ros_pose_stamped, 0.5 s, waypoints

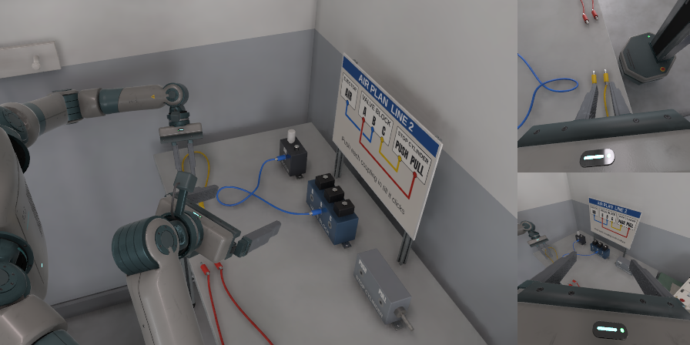R 505 -214 480, 71 54 -45, 57 -82 -9, 128. L 520 372 84, -6 -53 -85, -99 12 -1, 28. Base. Camera 299 -847 1118, 27 72 -64, 94 -34 1
right_pose: {position: {x: 0.5054, y: -0.2137, z: 0.4805}, orientation: {x: -0.821, y: -0.232, z: -0.485, w: 0.193}}
right_gripper: {position: 0.1280}
left_pose: {position: {x: 0.5200, y: 0.3722, z: 0.0842}, orientation: {x: 0.638, y: -0.718, z: 0.187, w: 0.205}}
left_gripper: {position: 0.0285}
base: {forward: 0.0000, left: 0.0000, turn_left: 0.000}

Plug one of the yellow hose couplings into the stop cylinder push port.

right_pose: {position: {x: 0.5053, y: -0.2137, z: 0.4805}, orientation: {x: -0.821, y: -0.232, z: -0.485, w: 0.193}}
left_pose: {position: {x: 0.5089, y: 0.3308, z: 0.0163}, orientation: {x: 0.626, y: -0.729, z: 0.178, w: 0.211}}
base: {forward: -0.0001, left: 0.0000, turn_left: 0.000}
